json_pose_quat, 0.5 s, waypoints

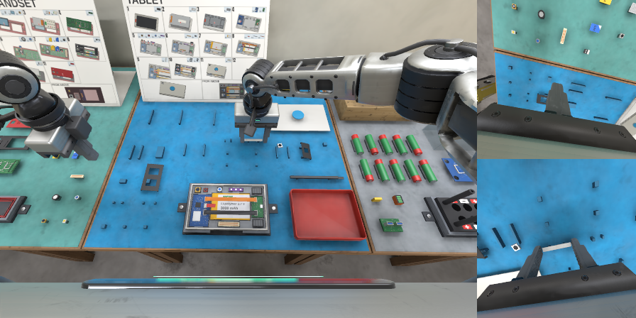R 493 -46 19, 0 0 -100, 1 100 0, 58. L 374 340 112, 0 0 -100, 100 0 0, 0. Base. Head 0 58. Camera 109 0 518, 53 0 -85, 0 -100 0
{"right": {"position": [0.493, -0.046, 0.019], "rotation": [0.000, 0.006, 1.000, 0.000], "gripper": 0.058}, "left": {"position": [0.374, 0.340, 0.112], "rotation": [0.001, 0.708, 0.706, 0.002], "gripper": 0.000}, "base": [0.000, 0.000, 0.000], "head": [0.000, 1.013]}

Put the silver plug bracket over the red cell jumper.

{"right": {"position": [0.490, -0.044, 0.038], "rotation": [0.000, 0.019, 1.000, 0.000], "gripper": 0.049}, "head": [0.000, 1.011]}
